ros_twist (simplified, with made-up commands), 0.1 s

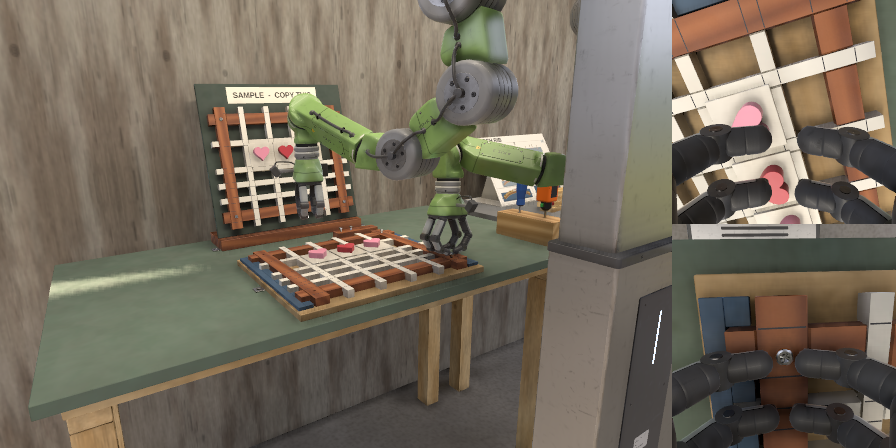R 271 37 876, -10 9 -99, 1 100 9, 12, tips 19 -14 130, 18 15 131, -18 11 129, -18 -11 129. L 471 302 966, 0 0 -100, 95 -30 0, 14, tips 19 15 131, 18 -15 130, -18 -15 130, -18 15 130. Base. Camera -486 763 1210, 85 -47 -24, -49 -87 -3

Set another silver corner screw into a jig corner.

right_twist: {linear: {x: 0.000, y: 0.000, z: 0.000}, angular: {x: 0.00, y: 0.00, z: 0.00}}
right_gripper: {position: 0.015}
right_thumb: {thumb_x: 0.000, thumb_y: 0.000, thumb_z: 0.000}
right_index: {index_x: 0.000, index_y: -0.014, index_z: -0.004}
right_middle: {middle_x: 0.000, middle_y: 0.014, middle_z: 0.010}
right_ring: {ring_x: 0.000, ring_y: 0.000, ring_z: 0.000}
left_twist: {linear: {x: 0.000, y: 0.000, z: 0.000}, angular: {x: 0.00, y: 0.00, z: 0.00}}
left_gripper: {position: 0.014}
left_thumb: {thumb_x: 0.000, thumb_y: 0.000, thumb_z: 0.000}
left_index: {index_x: 0.000, index_y: 0.000, index_z: 0.000}
left_middle: {middle_x: 0.000, middle_y: 0.000, middle_z: 0.000}
left_ring: {ring_x: 0.000, ring_y: 0.000, ring_z: 0.000}
cmd_vel: {linear: {x: 0.000, y: 0.000}, angular: {z: 0.00}}
